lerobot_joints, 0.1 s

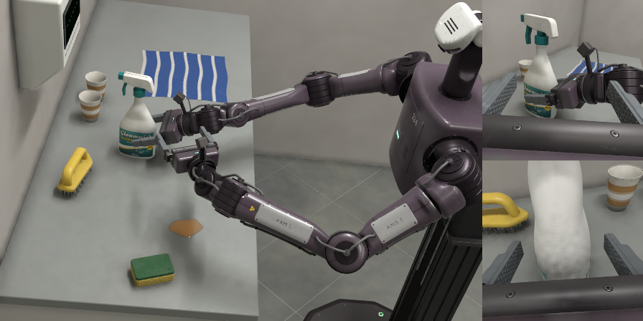R joints 55 25 -61 62 3 -39 64, 821 -189 82, 92 -10 -37, -10 -99 0, 99. L joints 52 20 -40 66 -39 21 40, 703 -33 201, 41 -91 0, -91 -41 0, 110. Torso joints 749. Camera 690 1361 1249, -8 -78 -62, -99 1 13
{"right_j1.pos": 55.1, "right_j2.pos": 24.8, "right_j3.pos": -60.7, "right_j4.pos": 62.4, "right_j5.pos": 3.0, "right_j6.pos": -39.5, "right_j7.pos": 64.2, "right_grip.pos": 90, "left_j1.pos": 52.0, "left_j2.pos": 20.3, "left_j3.pos": -39.6, "left_j4.pos": 65.5, "left_j5.pos": -38.7, "left_j6.pos": 20.6, "left_j7.pos": 39.6, "left_grip.pos": 100, "t1.pos": 749.5}

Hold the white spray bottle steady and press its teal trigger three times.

{"right_j1.pos": 56.1, "right_j2.pos": 22.7, "right_j3.pos": -60.7, "right_j4.pos": 57.9, "right_j5.pos": 2.8, "right_j6.pos": -37.3, "right_j7.pos": 63.9, "right_grip.pos": 84, "left_j1.pos": 52.0, "left_j2.pos": 20.3, "left_j3.pos": -39.6, "left_j4.pos": 65.6, "left_j5.pos": -38.7, "left_j6.pos": 20.6, "left_j7.pos": 39.6, "left_grip.pos": 100, "t1.pos": 749.4}
